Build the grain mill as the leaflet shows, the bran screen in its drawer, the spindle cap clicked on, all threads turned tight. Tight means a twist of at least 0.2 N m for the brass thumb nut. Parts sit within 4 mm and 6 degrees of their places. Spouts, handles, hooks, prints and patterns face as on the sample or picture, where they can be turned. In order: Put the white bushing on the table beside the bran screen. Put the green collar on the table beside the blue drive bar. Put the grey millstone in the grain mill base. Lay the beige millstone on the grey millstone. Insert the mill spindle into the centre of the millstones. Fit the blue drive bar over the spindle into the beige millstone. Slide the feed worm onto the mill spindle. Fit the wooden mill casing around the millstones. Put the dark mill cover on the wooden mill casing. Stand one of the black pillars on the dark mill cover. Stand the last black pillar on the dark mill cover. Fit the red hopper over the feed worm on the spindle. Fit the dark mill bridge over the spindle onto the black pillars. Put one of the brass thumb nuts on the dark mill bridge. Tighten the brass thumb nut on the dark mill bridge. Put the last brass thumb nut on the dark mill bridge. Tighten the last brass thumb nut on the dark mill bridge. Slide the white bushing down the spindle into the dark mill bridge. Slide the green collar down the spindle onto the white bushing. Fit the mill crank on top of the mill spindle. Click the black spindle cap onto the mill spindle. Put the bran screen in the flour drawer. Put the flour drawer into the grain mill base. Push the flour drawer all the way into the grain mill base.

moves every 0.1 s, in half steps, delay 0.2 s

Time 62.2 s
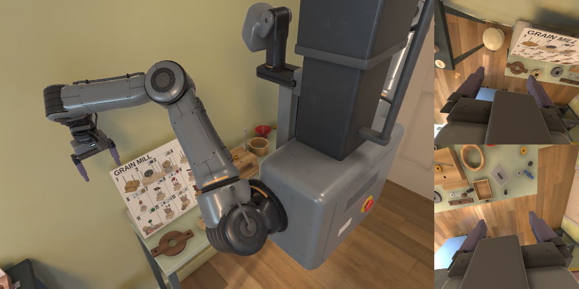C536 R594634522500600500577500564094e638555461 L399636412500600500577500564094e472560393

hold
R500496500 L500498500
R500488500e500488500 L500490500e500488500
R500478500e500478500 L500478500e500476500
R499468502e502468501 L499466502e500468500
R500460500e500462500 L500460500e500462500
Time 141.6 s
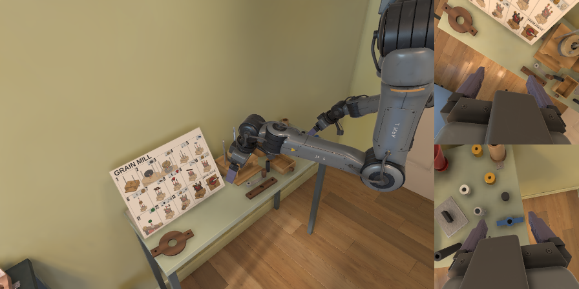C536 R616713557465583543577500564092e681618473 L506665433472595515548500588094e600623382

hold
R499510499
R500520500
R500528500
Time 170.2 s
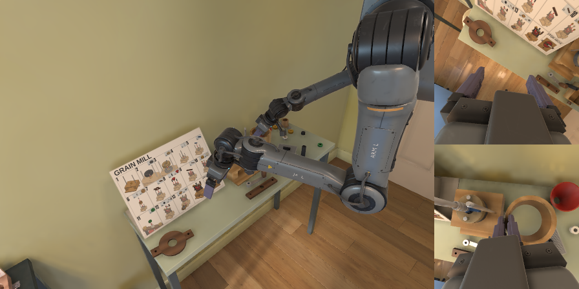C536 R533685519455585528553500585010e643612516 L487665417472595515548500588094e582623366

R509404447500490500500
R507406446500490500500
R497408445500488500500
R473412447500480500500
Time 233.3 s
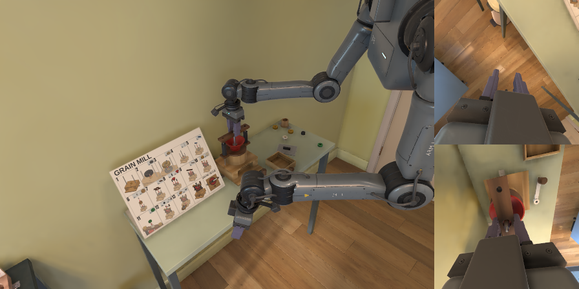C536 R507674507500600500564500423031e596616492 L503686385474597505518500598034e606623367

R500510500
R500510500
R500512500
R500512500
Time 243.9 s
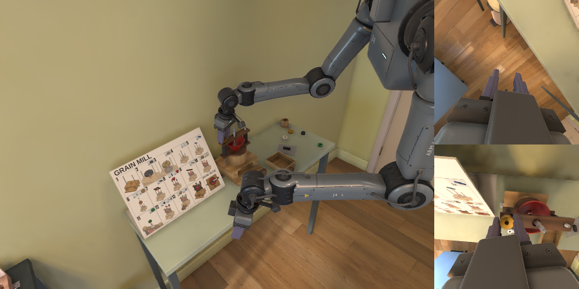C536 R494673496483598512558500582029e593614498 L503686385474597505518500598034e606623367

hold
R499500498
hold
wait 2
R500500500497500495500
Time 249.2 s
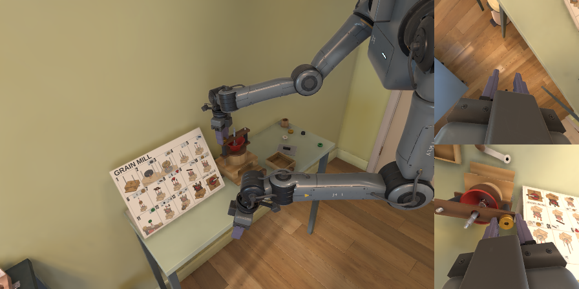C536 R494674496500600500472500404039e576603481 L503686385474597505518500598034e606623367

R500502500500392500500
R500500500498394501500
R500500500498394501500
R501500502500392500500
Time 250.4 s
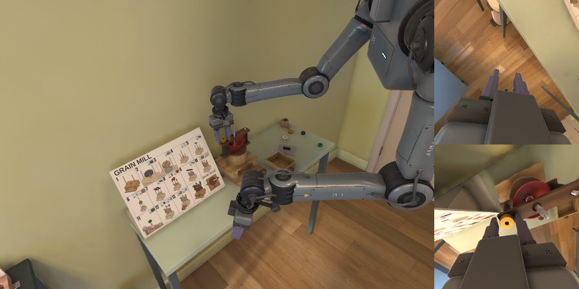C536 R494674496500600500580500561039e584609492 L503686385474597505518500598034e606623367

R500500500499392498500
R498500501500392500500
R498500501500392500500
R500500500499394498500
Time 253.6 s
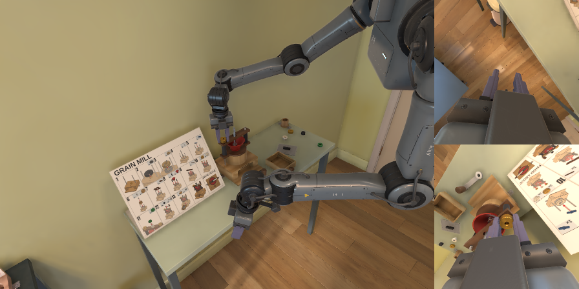C536 R494674496500600500400500506028e571596506 L503686385475597505518500598034e606623367

R499500498500608500500
R499500498500608500500
R497500499500608500500
R497500499500610500500
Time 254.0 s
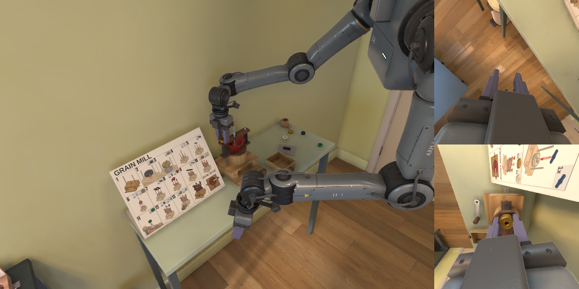C536 R495674496500600500437500578028e576602501 L503686385475597505518500598034e606623367

R497500499500610500500
R497500499500608500500
R497500499500608500500
R497500499500608500500
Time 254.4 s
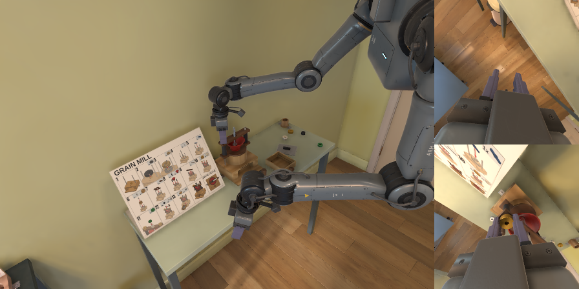C536 R495674496500600500516500599028e582607495 L503686385475597505518500598034e606623367

R497500499500608500500
R498500501500608500500
R498500501500608500500
R498500501500608500500
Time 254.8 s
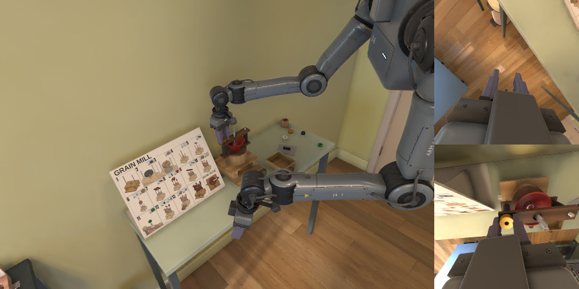C536 R495674496500600500584500554028e584609491 L503686385474597505518500598034e606623367

R498500501500608500500
R498500501500606500500
R500500500500606500500
R500500500500608500500
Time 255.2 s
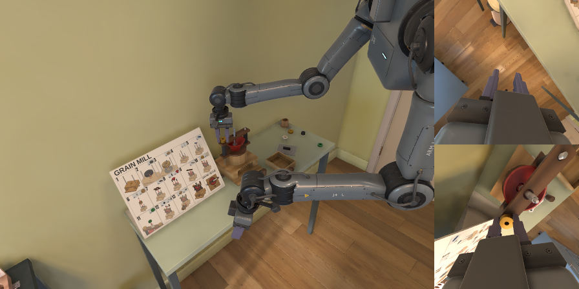C536 R494674496500600500596500474028e584609488 L503686385474597505518500598034e606623367

R500500500500608500500
R500500500500608500500e483486484
R500500500500608500500
R500500500500608500500
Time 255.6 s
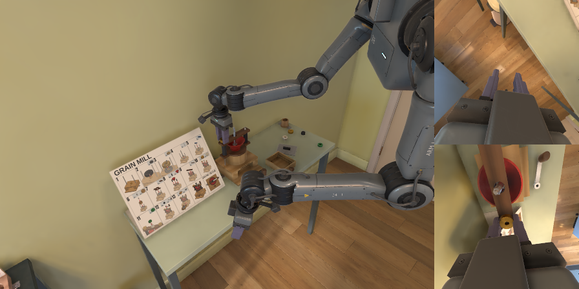C536 R494674496500600500546500411028e580607484 L503686385474597505518500598034e606623367

R500500500500608500500
R500500500500608500500e475476479
R500500500500604500500
R502500499500586500500
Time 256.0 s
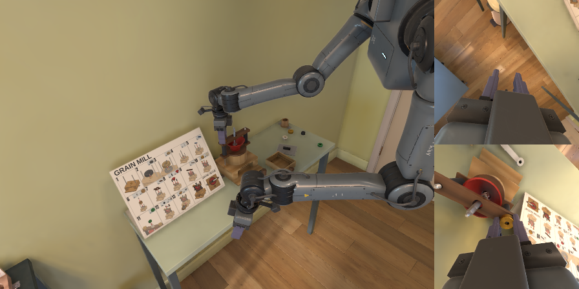C536 R494674496500600500464500407028e574602479 L503686385474597505518500598034e606623367

R501500497500564500500
R501500497500534500500
hold
hold
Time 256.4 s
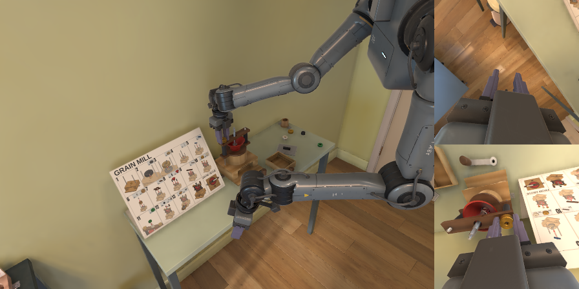C536 R494675496500600500418500442028e571597476 L503686385474597505518500598034e606623367

R501500497500472500511
R499500498500444500500
R499500498500418500500e523526517
R499500498500400500500
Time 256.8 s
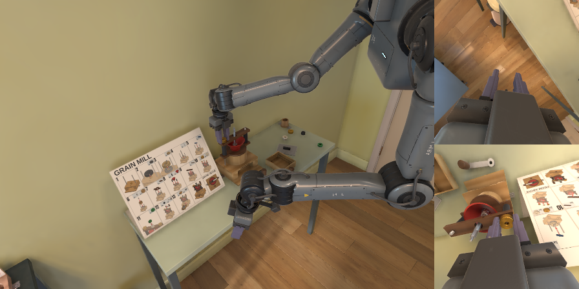C536 R494675496500600500426500433028e572599477 L503686385474597505518500598034e606623367

R499500498500392500500
R502500499500390500500
R503500501500390500500
R501502502500392500500
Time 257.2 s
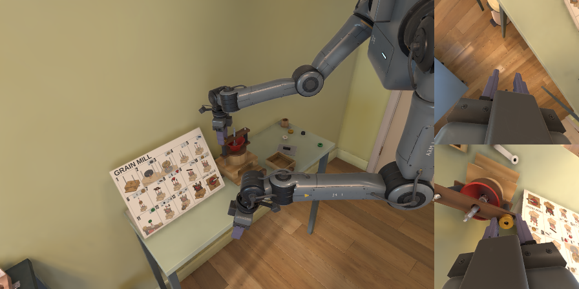C536 R494674496500600500492500400039e577605482 L503686385474597505518500598034e606623367

R498500501500392500500
R500500500498392501500
R500500500498394501500
R500500500500394500500
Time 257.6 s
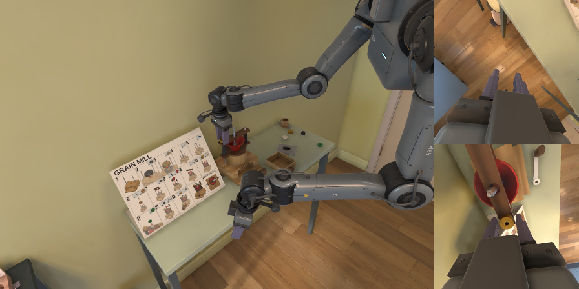C536 R494674496500600501569501428039e582608486 L503686385474597505518500598034e606623367

R500500500500392500500
R500500500500392500500
R500500500499392498500
R500500500499394498500
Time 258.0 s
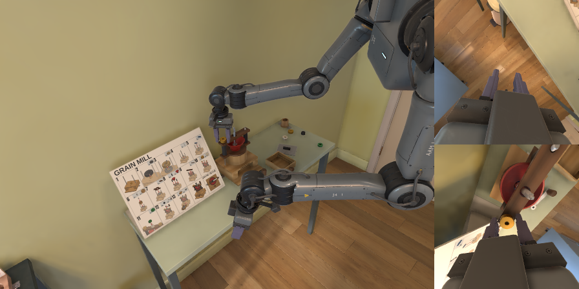C536 R494675496500600501600500503039e584610489 L503686385474597505518500598034e606623367

R498500501498394501500e493494522
R500500500498392501500
R500498500500392500500
R500500500500392500500
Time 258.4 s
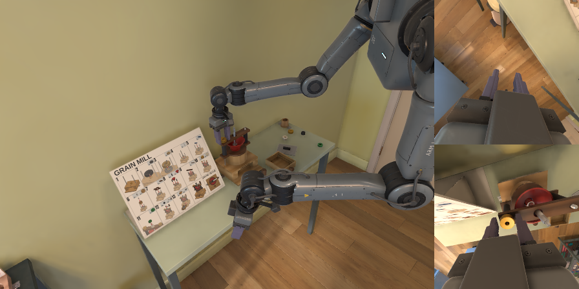C536 R494675496500600500566500575039e583608493 L503686385474597505518500598034e606623367

R500500500499392498500
R498500501499394498500
R498500501500394500500
R500500500500392500500
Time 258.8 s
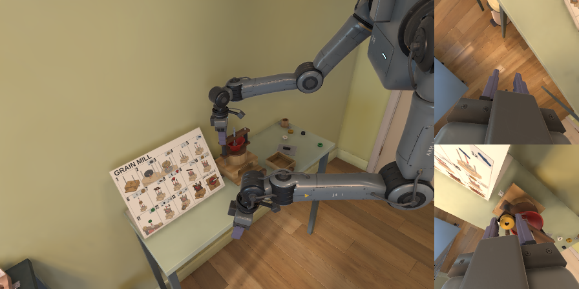C536 R494675496500600500488500599039e579605498 L503686385474597505518500598034e606623367

R500500500499392498500
R500498500499392498500
R500498500500392500500
R500500500498394501500
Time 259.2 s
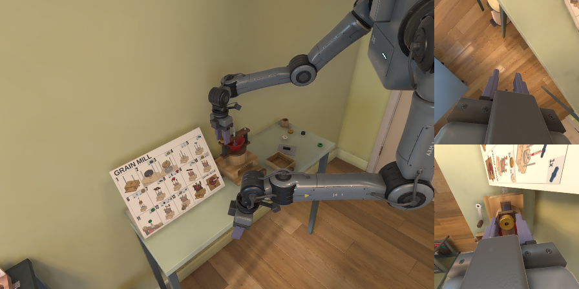C536 R494675496500600500418500558039e573599504 L503686385474597505518500598034e606623367

R500500500499394498500
R500500500500392500500
R500500500500392500500
R502502499500392500500
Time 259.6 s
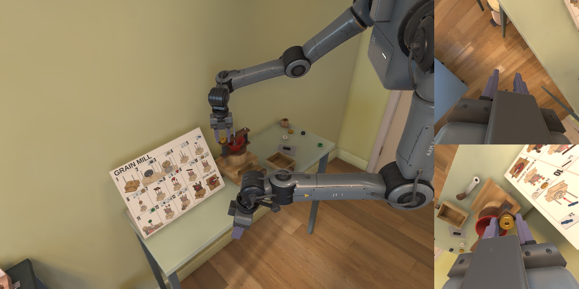C536 R494674496500600500402500478039e569593508 L503686385474597505518500598034e606623367

R497498499500392500500
R500500500500392500500
R500500500500392500500
R500500500500396500500
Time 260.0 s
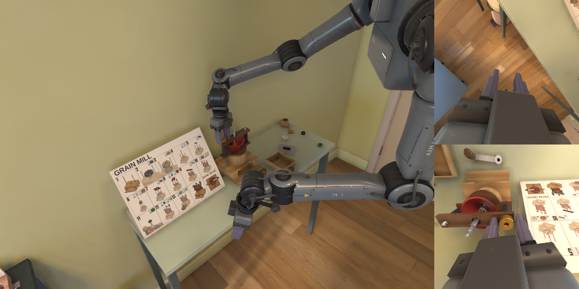C536 R494675496500600500451500413039e566588510 L503686385474597505518500598034e606623367

R500498500500414500500
R500500500499440498480
R500500500499490498500
R499500498500540500500
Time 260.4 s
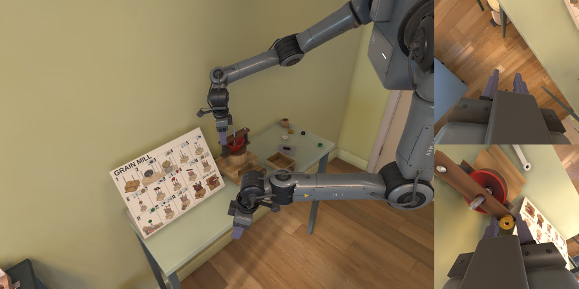C536 R495675496500600500519500402039e563584511 L503686385474597505518500598034e606623367

R502500499500578500500e513520495
R500500500500600500500
R500500500500606500500
R499500498500608500500
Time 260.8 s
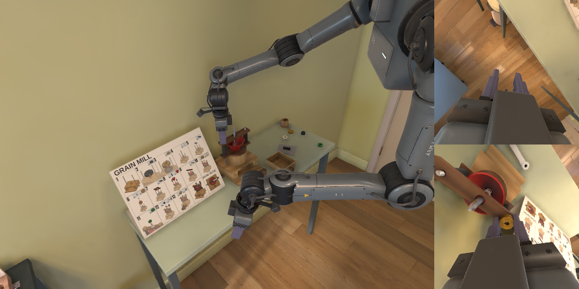C536 R494675496500600500482500402029e565587510 L503686385474597505518500598034e606623367

R499500498500608500500
R499500498500608500500
R499500498500610500500
R499500498500610500500
